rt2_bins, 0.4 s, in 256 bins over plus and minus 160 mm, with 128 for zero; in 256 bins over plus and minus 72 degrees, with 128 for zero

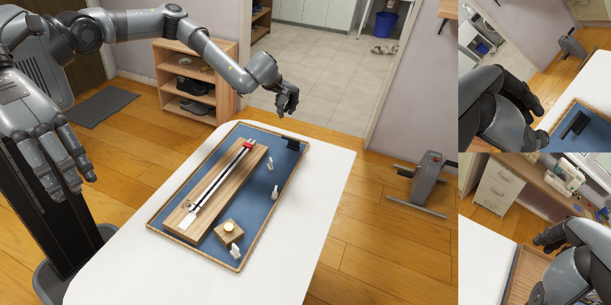R 503 -52 1236, 0 0 -100, 100 0 0, 96, tips 17 -13 122, 29 106 123, 6 107 125, -18 107 121. L 486 630 971, -1 5 -100, -14 -99 -5, 18, tips 17 -30 124, 25 -64 125, 6 -63 124, -13 -40 67. Base. Camera 908 -149 1541, -49 58 -65, 76 65 0

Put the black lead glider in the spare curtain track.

0 128 128 128 128 128 128 0 128 128 128 128 128 128 128 128 128 128 128 128 143 150 81 129 128 155 208 128 128 128 128 128 128 128 128 128 128 128 128 128 128 128
